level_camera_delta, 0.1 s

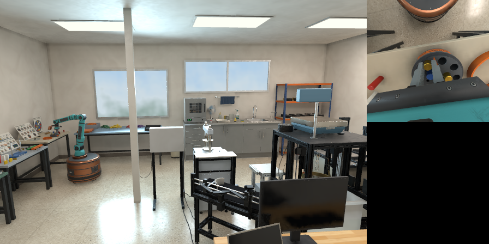R -2427 839 4040, 0 100 0, 14 0 -99, 19. Base. Camera 897, 0 16 99, 100 1 0

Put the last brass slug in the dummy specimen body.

R500502500500499500510
